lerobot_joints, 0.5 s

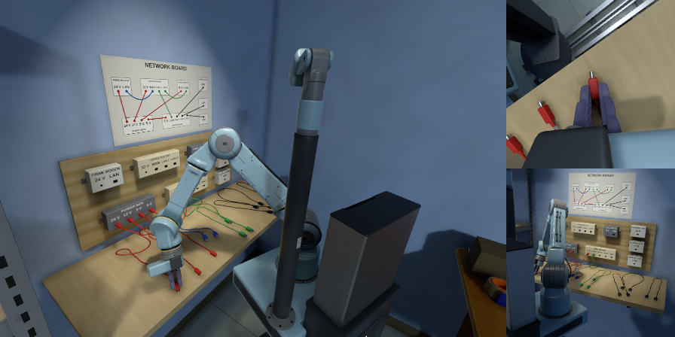R joints -49 40 19 114 4 46 -141, 188 414 868, -42 -1 -91, 0 100 0, 11. Torso joints 505. Base. Camera -395 556 1496, 76 -54 -36, -56 -83 6
{"j1.pos": -48.7, "j2.pos": 39.8, "j3.pos": 19.4, "j4.pos": 114.3, "j5.pos": 3.8, "j6.pos": 46.4, "j7.pos": -140.6, "grip.pos": 15, "t1.pos": 505.1, "forward.pos": 0.0, "left.pos": 0.0, "turn_left.pos": 0.0}

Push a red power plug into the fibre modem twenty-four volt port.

{"j1.pos": -48.0, "j2.pos": 36.0, "j3.pos": 19.4, "j4.pos": 114.9, "j5.pos": 6.6, "j6.pos": 47.5, "j7.pos": -136.5, "grip.pos": 0, "t1.pos": 505.3, "forward.pos": 0.0, "left.pos": 0.1, "turn_left.pos": 0.0}
